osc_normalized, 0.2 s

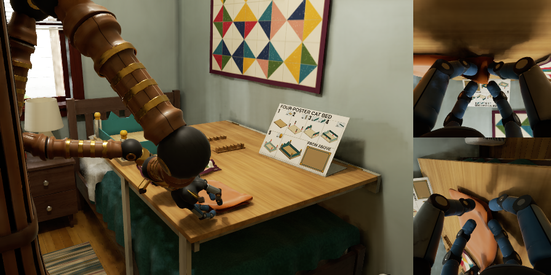R 548 -151 48, 77 0 -64, -46 70 -54, 41, tips 0 -30 179, 30 0 179, 0 30 179, -30 0 179. L 548 60 48, 77 0 -64, -46 70 -54, 33, tips 0 27 178, 25 0 178, 0 -25 178, -26 0 178. Base. Camera -83 -1116 645, 51 81 -29, 85 -53 2

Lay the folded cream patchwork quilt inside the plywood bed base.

[-0.066, 0.002, 0.040, 0.000, 0.000, 0.000, 0.35, 0.000, -0.066, 0.000, 0.066, 0.000, 0.000, 0.001, 0.066, 0.000, -0.065, 0.000, 0.000, -0.062, 0.003, 0.042, 0.000, 0.000, 0.000, 0.47, 0.000, 0.066, 0.004, 0.073, 0.000, 0.004, 0.000, -0.070, 0.003, -0.069, 0.000, 0.003, 0.000, 0.000, 0.000]
